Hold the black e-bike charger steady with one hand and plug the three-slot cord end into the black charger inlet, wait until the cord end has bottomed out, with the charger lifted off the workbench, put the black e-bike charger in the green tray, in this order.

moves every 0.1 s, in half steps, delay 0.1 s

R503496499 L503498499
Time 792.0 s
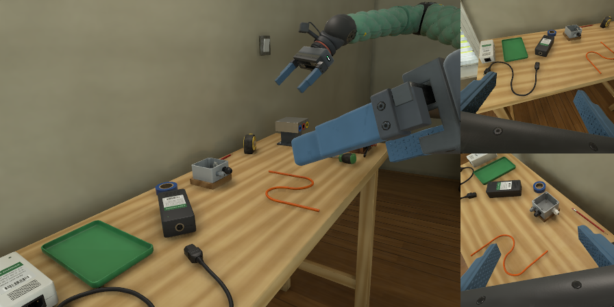C517 R543522478427565478462488592110e686478563 L528521314446544571584521551110e633565201

R494500498503498499500 L499500502
R483506495505492498500 L494506509499500497500
R462516487509482493500 L482516523498500495500
R437526480516472487500 L470526538496500494500
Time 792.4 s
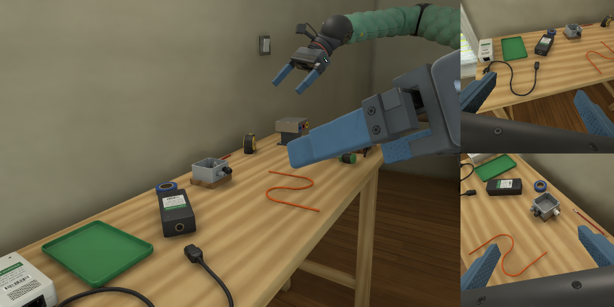C517 R540523478429566477458486590110e683479564 L527522315446545571584520551110e632566202

R419534470519466484500 L460534547495500491500
R414536462519462484500 L458536552495498490500
R418534457518462486500 L461534551495498490500
R424532448516462487500 L465534551495498491500
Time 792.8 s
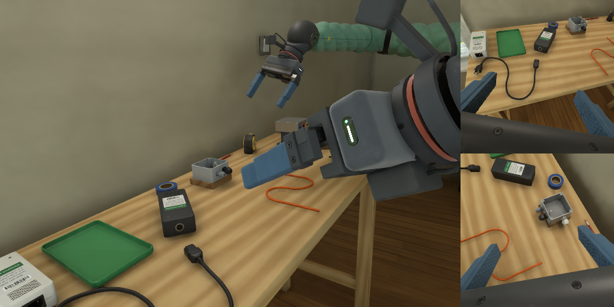C517 R522532471445578470434482573110e656493566 L518530326449551569585516550110e620569210

R426530443514460486500 L463534550493498491460
R426530437513460488500e347602453 L461536551493498491460
R427530428511460489500 L457536554495500491460
R425532417511460489500 L456540558494500489460
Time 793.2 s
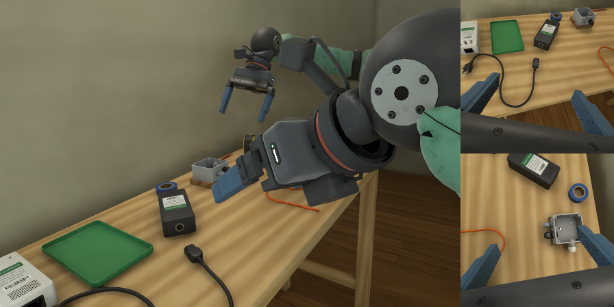C517 R505539459463586464414483548110e624515560 L508538338453558566586512550091e608570220

R427532411509460488492 L453542559494498489469
R428532403506458490500 L452542563494496489500
R433528403504460491500 L452540561494498489500
R435526397504460491500 L454542563492498488500
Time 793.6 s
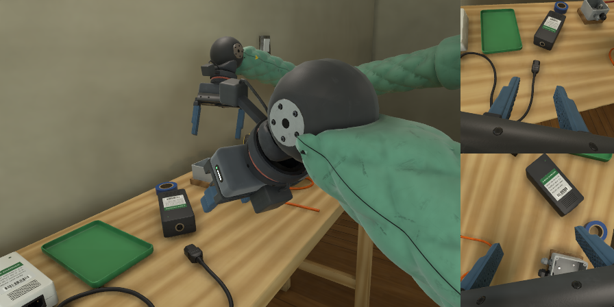C517 R489547439483590460402489518102e594531543 L497548351458565563586507551049e596572232

R440526397501462492500 L452542561492498488500
R444526396498464493500 L455542560493498491500
R446526391498466493500 L455542560493496491500
R453528400498470493500 L461544549495496491500
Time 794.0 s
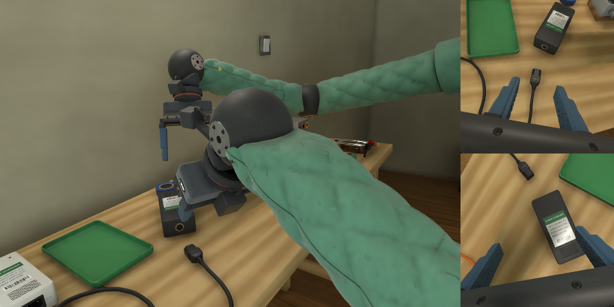C517 R477553420499591458400496492102e571539520 L487557363462571559586503551049e585571246

R464534421498476495500 L473546535496498494500
R477536444499484497500 L485542522
R489534472500492500500 L494530509498500499500
R496524488 L501520503
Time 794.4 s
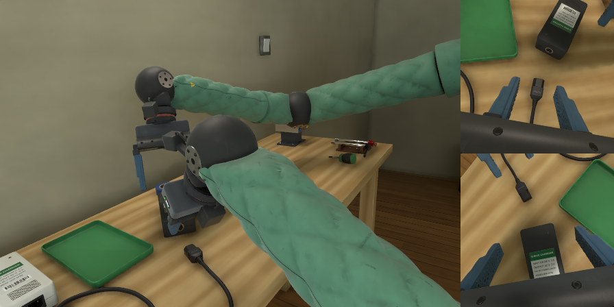C517 R468562401512590458404500473102e558542502 L480569372465575556585500553049e580572255

R500512496 L503508499
L503502499
R503498499
hold
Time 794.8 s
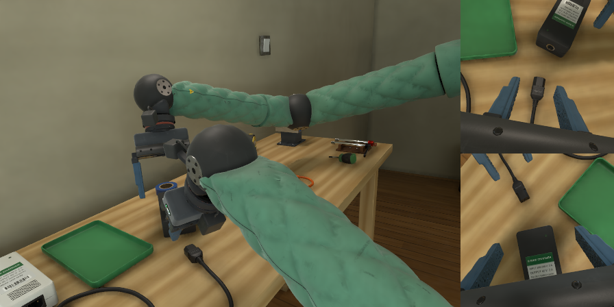C517 R467565401512590458404500472102e557544500 L480571372466576556585500553049e580573256

L501496496
hold
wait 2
R503494497 L504494500
R503492497
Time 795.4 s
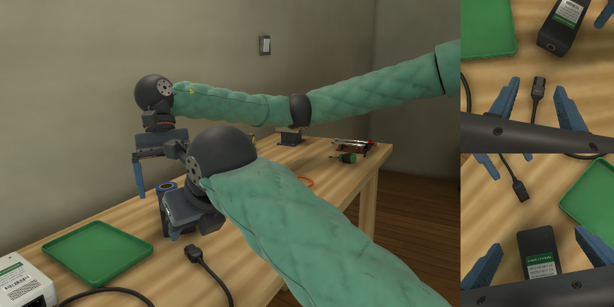C517 R467565401512590458404500472102e557544501 L480571372466576556585500553049e580573256

L503494497
hold
L503496499
R503498499
R504504500 L502502501e501512513
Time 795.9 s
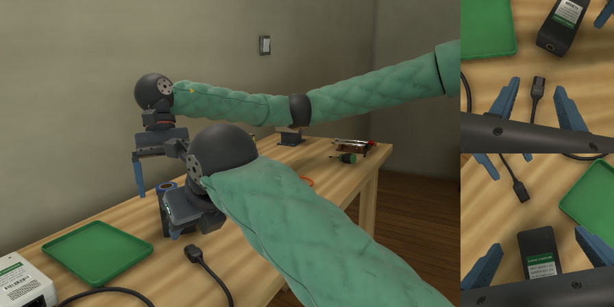C517 R467564400512590458404500472102e557544501 L480571372466576556585500553049e580573255

R504512501 L504510501
R505528504 L505522504
R505542504 L505530504
R507554505 L505538504
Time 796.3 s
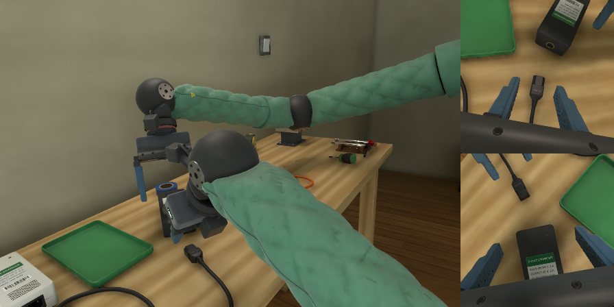C517 R468568401512590458404500472102e558545501 L481574373466576556585500553049e581575256

R508560507 L507542505
R507552505 L505534504
R505542504 L504524501502500501500
R502526501 L503516499
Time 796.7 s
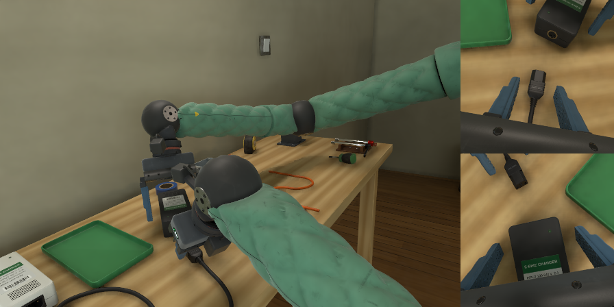C517 R469581402512590458404500472102e561550503 L481582374466576556585500553049e584579257

R502514501 L503510499
R503504499
hold
R503496499498500499460 L503496499500500500460
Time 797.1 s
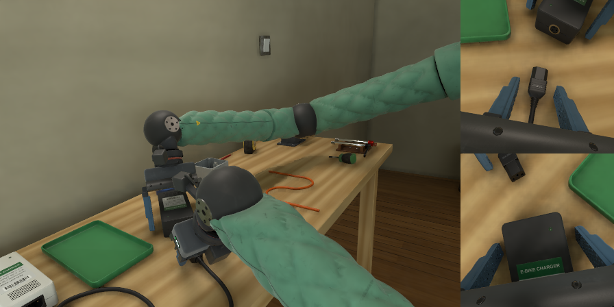C517 R469585403512590458404500472102e562552503 L481585374465575556585500553049e585580257

R503496499500500500460 L503498499500500500460
R503496499500500500460 L503498499500500500460
L503496499500500500466
hold
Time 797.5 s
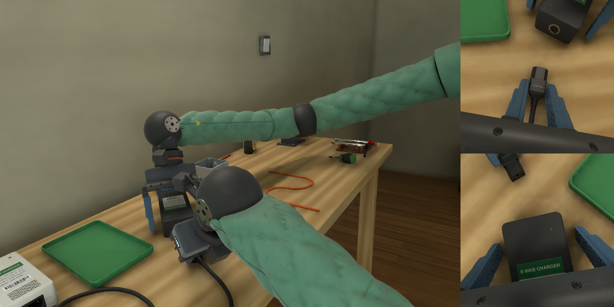C517 R469585403512590458404500472102e562552503 L481585374466575556585500553023e585580257

R503496499500500500460
R503498499500500500460
R503498499500500500490
R503498499500500500490
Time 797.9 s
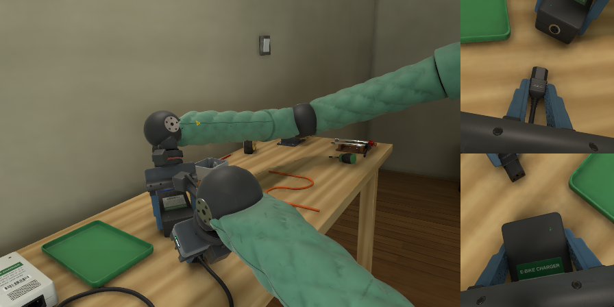C517 R469585403513590458404500472070e562552503 L482585374466575556585500553023e585580257

R503496499500500500490
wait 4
R501488498 L501494498
R501474498 L501492498
R501452498 L503488499
R501436496501504503500 L505482498
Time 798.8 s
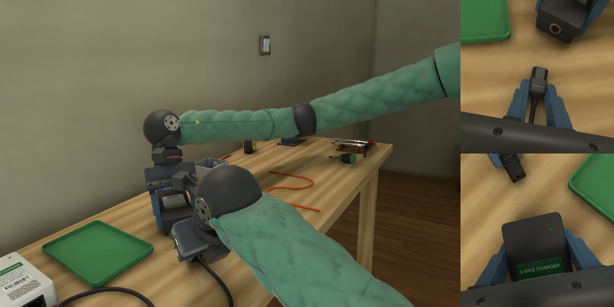C517 R469584403513589457404500472070e562551503 L481585374466575556585500553023e585580257

R494432493501516503500 L503478497
R485438488502530501500 L503476499
R477458482502544501500 L503476499
R471472480502554501500 L501476498
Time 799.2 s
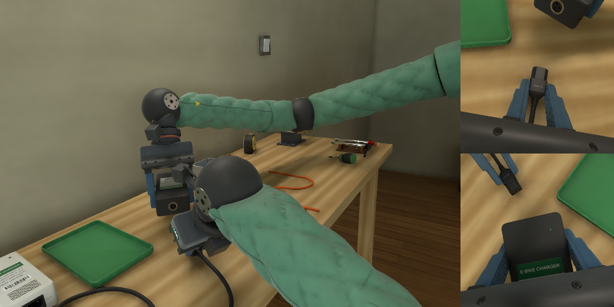C517 R468572402508590456402500481070e560547503 L482582374466575556585500553023e584579257

R469480481500560500500 L501476498
R468482483499562502500 L503474499
R470484488501564503500 L505474498500496500500
R471486491502564501500 L506474496500494500500
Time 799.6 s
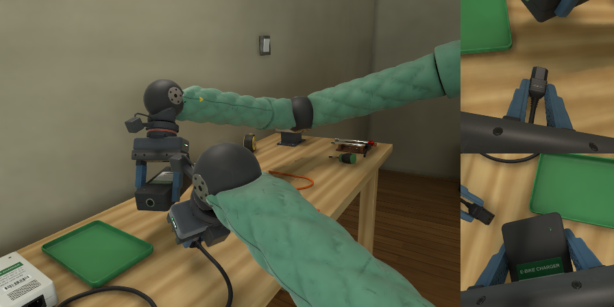C517 R460567397488590457404500528070e560546503 L481576374466575556585500553023e582576257

R473488492502562501500 L507472494500490500500
R474488494502562501500 L507472492499488502500
R475488497500564500500 L509472493499486502500
R478488500500564500500 L509472493500484500500
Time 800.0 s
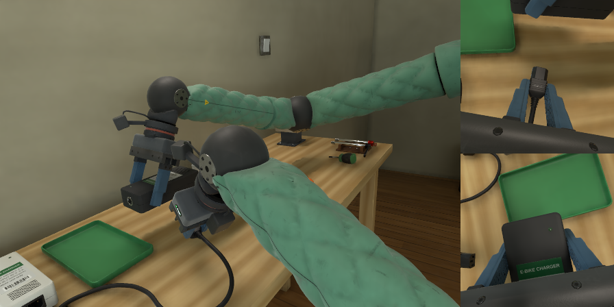C517 R453566396469590468428500570070e558545500 L482571373462575553581500558023e582575256

R482490502502564501500 L509474493500484500500
R486490503502564501500 L509476493500484500500
R488492502500566500500 L509478493500484500500
R491492505500566500500 L509480493500484500500
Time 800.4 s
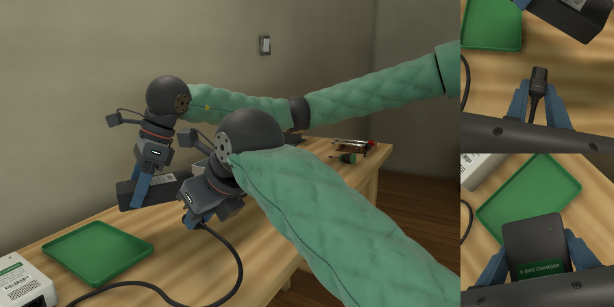C517 R448565397457589486469500595070e555545495 L484566372455575548574500568023e581574255

R496494505501562498500 L509482493500484500500
R498494506501564498500 L507484494500484500500
R501496503501564498500 L503488497500486500500
R504496501500562500500 L500490500499488502500
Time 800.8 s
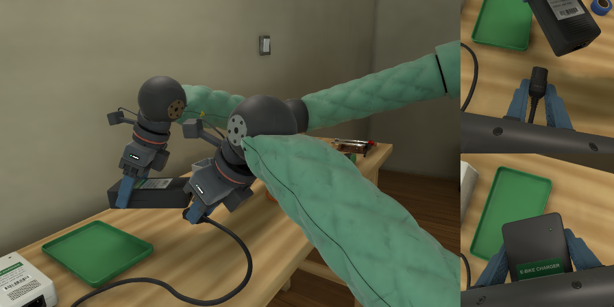C517 R446565398456589508518500598070e551546487 L485563371450575543565500576023e581574256

R506496500500554500500e476482458 L493492506499492502500
R508494501501540498500e477460476 L488494508500496500500
R506492502501524498500e482462485 L490496509
R504494500501512498500e490478487 L495496507
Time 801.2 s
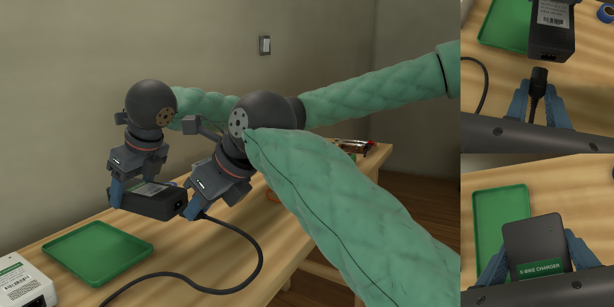C517 R446565399461589524552500585070e547541481 L484562372447575540560500580023e579573258

hold
R503494497498502499500 L501496498
hold
R503494497
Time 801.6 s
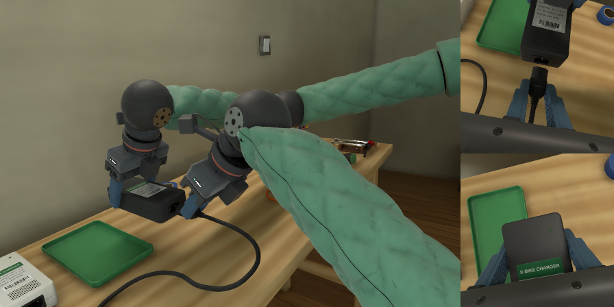C517 R447565399464589527559500580070e546538481 L482562373447575539560500580023e579573259

hold
L499498502500498500500
L497498503
R503494499499500497500 L493498506501500503500
L491498505501500503500
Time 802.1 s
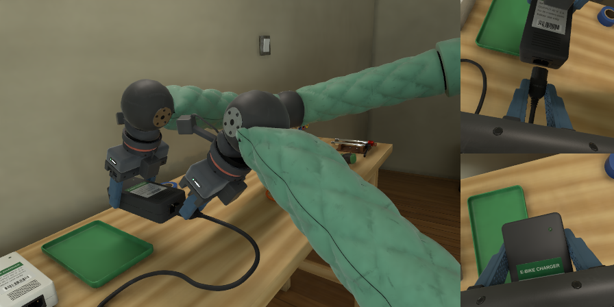C517 R447565399464589527559500580070e546538481 L482562373447575539559500581023e578573260

R503494497 L491498507
L493494506
L495494507
L496496505
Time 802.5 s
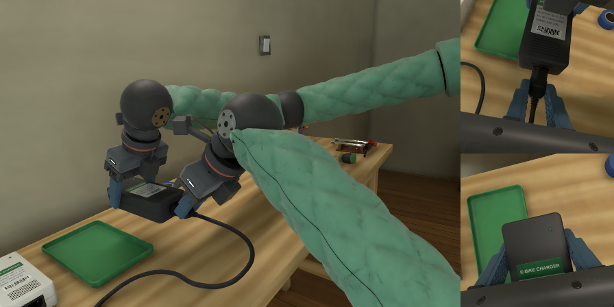C517 R447565399464590527559500580070e546538481 L479563375446575539559500581023e577573262

L497496503
hold
hold
hold
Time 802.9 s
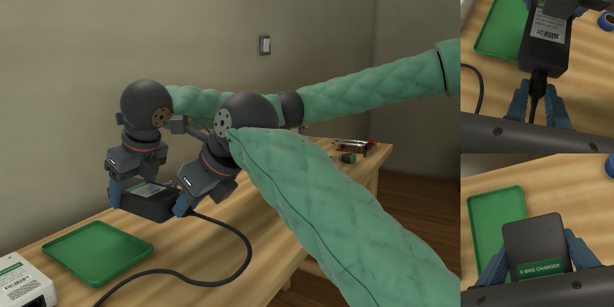C517 R447565399464589527559500580070e546538481 L478563376446575539559500581023e577573262

L499496502
R506494496 L497496503502500501500
R509494495 L494496504
R512494492499500497500 L491496505501500503500
R513494490 L490496509
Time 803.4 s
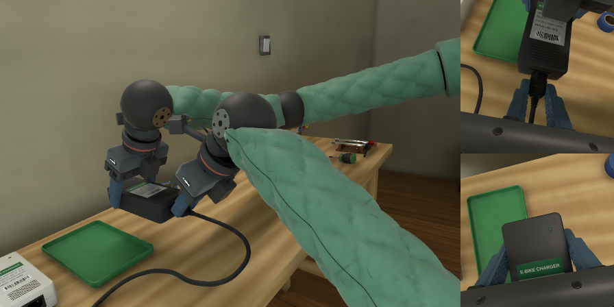C517 R447565399464589527560500580070e546538481 L477563376447575540559500581023e576573263

R513494488497498497500 L487496510502500505500
R516494487 L485494511504500506500
R517494483 L482494512
R517494483498498495500 L483494511504498506500
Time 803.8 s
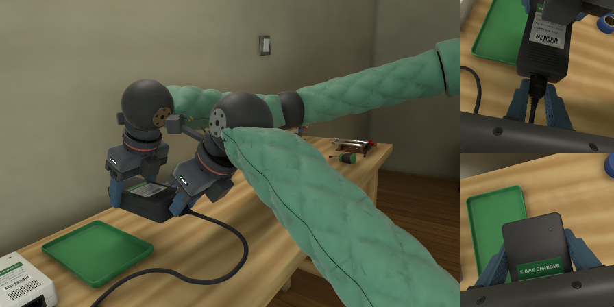C517 R447565399464590526560500580070e546539481 L476563377447575540560500580023e576572264

R518494481 L485496511
L485496511
hold
hold
R518492481 L488496508
